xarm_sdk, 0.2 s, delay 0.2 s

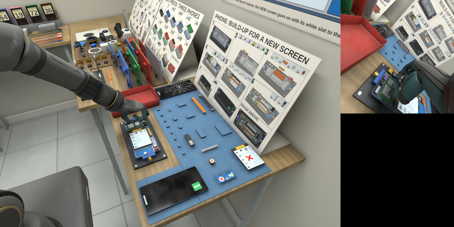R 369 281 31, 0 -1 -100, 100 -7 0, 3, tips 15 28 90, 15 51 91, 6 36 61. Base. Camera 302 -228 508, 26 70 -66, 92 -38 -5
arm.set_servo_cartesian([368.8, 280.8, 31.1, 179.8, 0.3, 85.7])
arm.set_gripper_position(35)
arm.move_thumb(14.7, 27.9, 90.2)
arm.move_index(15.0, 51.3, 91.1)
arm.move_middle(5.6, 36.3, 61.2)
base.move(0.0, 0.0, 0.0)

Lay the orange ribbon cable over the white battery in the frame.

arm.set_servo_cartesian([369.0, 277.2, 38.7, 179.9, 0.3, 85.7])
arm.set_gripper_position(47)
arm.move_thumb(14.7, 26.9, 90.3)
arm.move_index(14.6, 52.0, 91.0)
arm.move_middle(5.5, 35.9, 62.4)
